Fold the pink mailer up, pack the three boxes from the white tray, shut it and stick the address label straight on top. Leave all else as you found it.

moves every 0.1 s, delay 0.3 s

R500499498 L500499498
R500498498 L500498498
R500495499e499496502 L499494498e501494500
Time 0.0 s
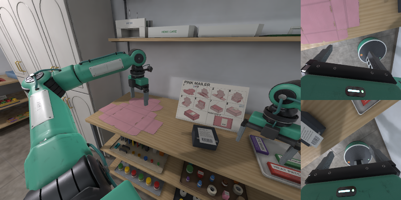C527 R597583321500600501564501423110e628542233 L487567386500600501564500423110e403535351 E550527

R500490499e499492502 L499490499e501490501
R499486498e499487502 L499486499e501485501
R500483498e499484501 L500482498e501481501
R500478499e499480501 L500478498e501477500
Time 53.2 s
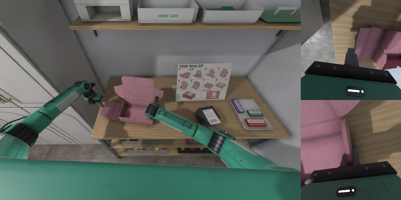C552 R509688368506589545599500487009e583632292 L412676376532595496594468489000e372607289 E502552

L512538498499500494500
L506529498
L507511498
L511486498
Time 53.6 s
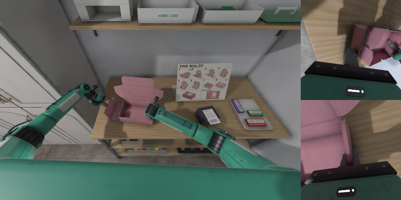C552 R509688368506589545599500487009e583632292 L423680375554584494583446490000e377613289 E502552

L514467498502500501520
L516462498506497501500
L517467498509494500540
L517479499511492499522
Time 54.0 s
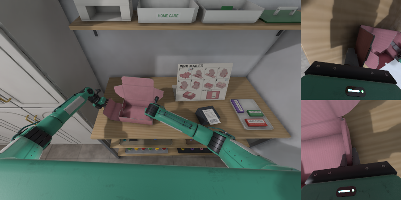C552 R509688368506589545599500487009e583632292 L426685375556583493582444491000e380615289 E502552

L517489500512492499514
L522494501511493500500e495503488
L527496501510494502500
L519497501
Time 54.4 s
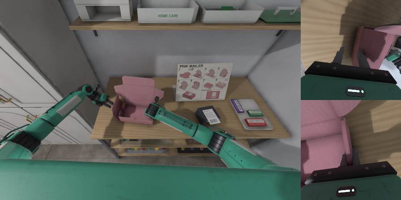C552 R508688368506589545599500487009e583632292 L432672374555583507583446490042e373614283 E502552

L508499500502499500500
hold
hold
hold
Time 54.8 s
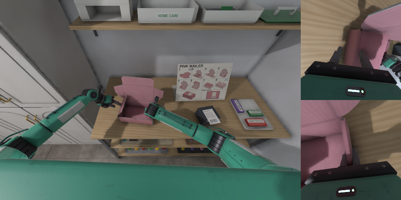C552 R508688368506589545599500487009e583632292 L441670375552582523585449490054e372615279 E502552

hold
L501500498
L501501498
hold
hold
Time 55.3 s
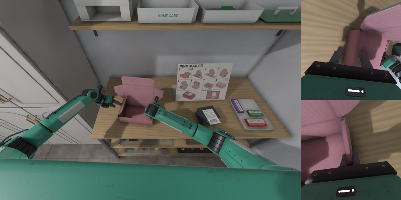C552 R508688368506589545599500487009e583632292 L441670375553582523585448490054e372615279 E502552

L501500499
hold
L508500499502499503504
L521499500506498508500
L528499501509497511500
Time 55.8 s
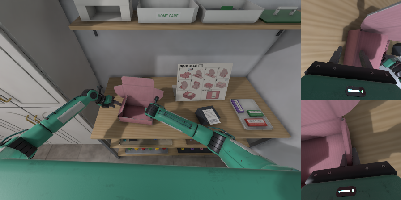C552 R508688368506589545599500487009e583632292 L441671375553582523585448490054e372615279 E502552

L527500502509497511500
R501507499 L521507502508497511500
L515515503508498512500
L510520503508499514495
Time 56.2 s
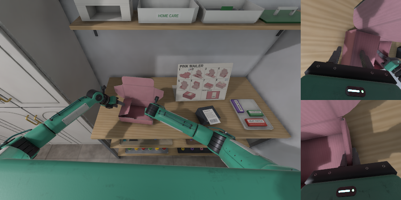C552 R509688368506589545599500487010e583632292 L448670375544584531590457489058e374617280 E502552

L505523502507499515500
L501522502505499516491
L498522501503500515500
L499518500501500512491
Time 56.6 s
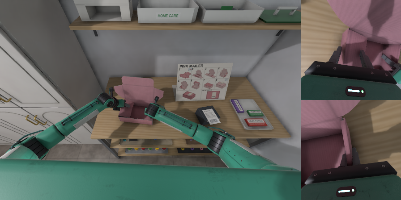C552 R508688368506589545599500486009e583632292 L454676376528586542596475488053e380621281 E502552

L497510500500500508500
L498504500500500504487
L496500500
L496498500500500500490
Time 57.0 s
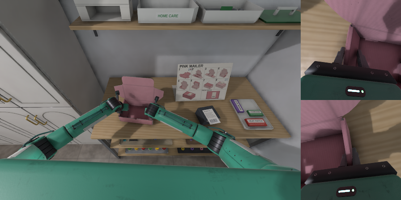C552 R509688368506589545599500486010e583632292 L452684377509588547599496488037e385625283 E502552

L493498500500500500490
L492499500500500501490
L495500501500500502490
L496499501500500502490
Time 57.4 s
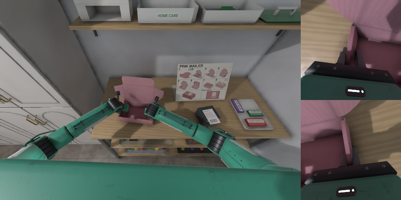C552 R509688368506589545599500486009e583632292 L451684377506588547599499489025e385625283 E502552

L498500501500500502492
L499500500500500502494
L500500500500500501495
L501502500
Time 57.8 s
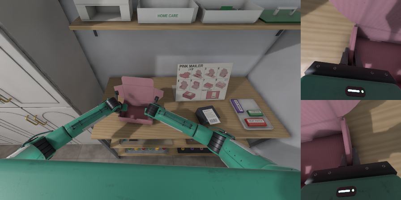C552 R508688368506589545599500487009e583632292 L449684377507588547599499488012e384624283 E502552

L501506500
L501510500
L500515500500500500508
L500520500
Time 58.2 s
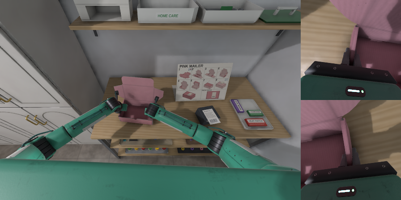C552 R508688368506589545599500487009e583632292 L449684377506588547599500489009e384624283 E502552

L501521500
L500517499
L500516500
L500516500
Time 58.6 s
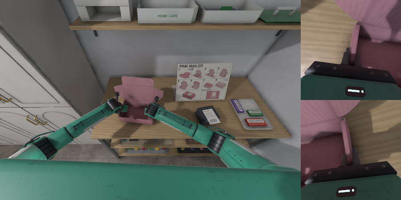C552 R508688368506589545599500487009e582632293 L449687378505588547599500489010e385625283 E502552

hold
hold
hold
R500503503502499500500 L500506501e499499499
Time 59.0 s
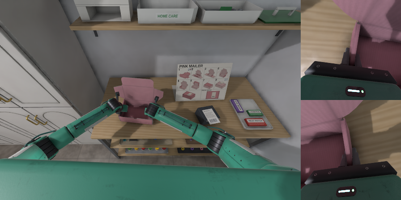C552 R508688369506589545599500487009e582632293 L449688378505589545599500489010e386625284 E502552

R499499506502498500515 L501499501502501500515
R500497506 L501496501
R500493501502499500517 L501493499502501499513
R500478490499500500500 L499477490499500500500
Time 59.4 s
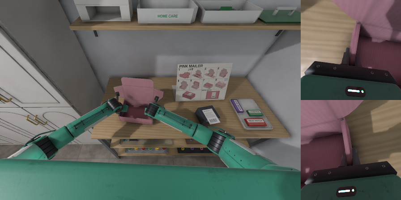C552 R508688369506589545599500487010e582632293 L448688377505589545599500489010e385625284 E502552

R499460482496500501500 L499461482496500500500
R501451477492501501500e507491508 L498462483495500501500
R507454477490502501505e509491508 L499472487495500501500
R529467484492507502500e521494499 L499477489495500501500
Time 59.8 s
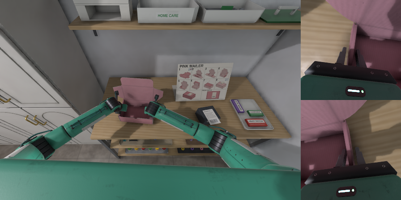C552 R508682366505590544599500488028e584631292 L449681374505590544599500488029e383623282 E502552

R552482491494513503503e535497488 L497479488495500500500
R566491494496516503500e542497481 L491481487495500501500
R568493495497516503500e542496479 L484485485495500501500
R566494495497516503500e541494478 L479491485495500501500
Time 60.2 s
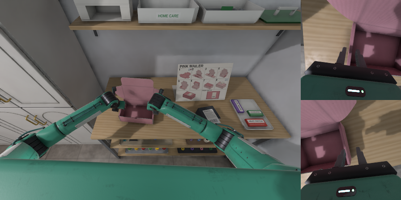C552 R516665359505594533598501481036e590628293 L448670368504593537599500488029e379619283 E502552

R565495496497516503505 L475495485495500500500
R565496497497516503500 L474496486495500500500
R565496496497516503500 L474496486495500501500
R566497496497516502500 L475496486496500501500
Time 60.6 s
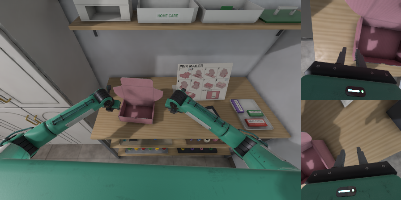C552 R544662357507596527591505459041e608627284 L440664363503595530599500488029e373614281 E502552

R566498496497516502505e532485478 L475496485496500501500
R565499495497516503500e531483479 L474496485495500500500
R565498496497516503500 L474496486495500500500
R565499496497516503500 L474496486496500501500
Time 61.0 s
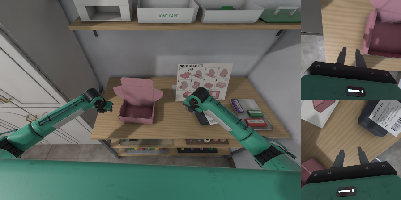C552 R572661356509597521578506438046e623623273 L429663357503597524599500488029e365609276 E502552

R565499496497516503505 L475496486496500501500
R565499496497516503500 L474496486496500501500
R565499495497516502500 L474496485496499500500
R565499495497516502500 L474496485495500500500
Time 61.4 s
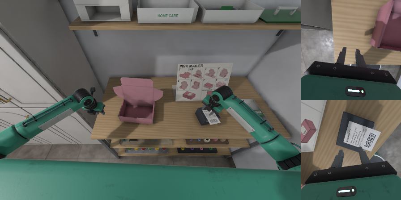C552 R600660354508599514561507421051e636615264 L418661351502598518599500488029e358602271 E502552

R564499496497515503505 L474496486495500501500
R564498497498515503500 L474496486496500501500
R564498496498516502503e510486499 L474496486496500501500
R564498495497516502500 L474495485496500501500
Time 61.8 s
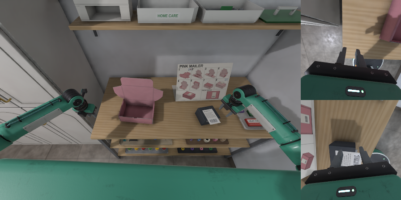C552 R627660352506599508540505409056e643609257 L407659346502599511599500488029e352594265 E502552

R565498496497516502500 L474495485495500500500
R565498496497516503500 L474496485495500500500
R560498497498515502500 L476496487496500501500
R537499497499509501500 L485497492
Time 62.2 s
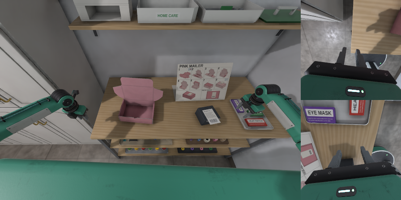C552 R655659351503600503518503402059e647603256 L396657340500600505599500488029e347586260 E502552

R512499498499503500503 L494499496499500500500
R500499499
R499499499500500499500
R499499499
